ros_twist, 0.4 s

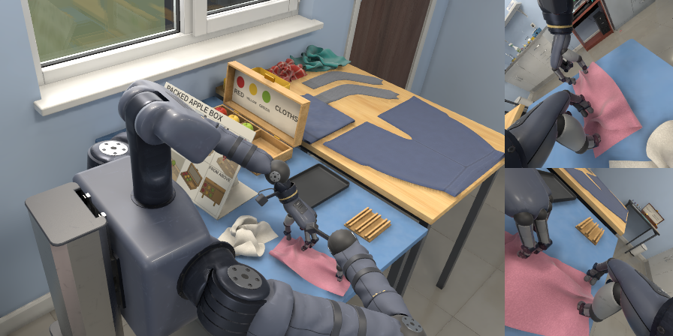R 564 -122 24, -1 0 -100, 98 18 -1, 40, tips 15 19 124, 24 74 125, 6 75 125, -10 40 66, -21 39 60. L 533 45 25, 0 0 -100, -25 97 0, 41, tips 15 -19 124, 24 -75 125, 6 -75 125, -10 -41 66, -21 -39 59. Base. Camera -279 -627 1061, 54 59 -60, 77 -63 7

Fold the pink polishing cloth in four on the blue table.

right_twist: {linear: {x: 0.005, y: -0.002, z: 0.087}, angular: {x: 0.00, y: 0.00, z: 0.00}}
right_gripper: {position: 0.040}
right_thumb: {thumb_x: 0.000, thumb_y: 0.000, thumb_z: 0.000}
right_index: {index_x: 0.000, index_y: 0.000, index_z: 0.000}
right_middle: {middle_x: 0.000, middle_y: 0.000, middle_z: 0.000}
right_ring: {ring_x: 0.000, ring_y: 0.000, ring_z: 0.000}
right_little: {little_x: 0.000, little_y: 0.000, little_z: 0.000}
left_twist: {linear: {x: -0.002, y: 0.008, z: 0.087}, angular: {x: 0.00, y: 0.00, z: 0.00}}
left_gripper: {position: 0.041}
left_thumb: {thumb_x: 0.000, thumb_y: 0.000, thumb_z: 0.000}
left_index: {index_x: 0.000, index_y: 0.000, index_z: 0.000}
left_middle: {middle_x: 0.000, middle_y: 0.000, middle_z: 0.000}
left_ring: {ring_x: 0.000, ring_y: 0.000, ring_z: 0.000}
left_little: {little_x: 0.000, little_y: 0.000, little_z: 0.000}
cmd_vel: {linear: {x: 0.000, y: 0.000}, angular: {z: 0.000}}
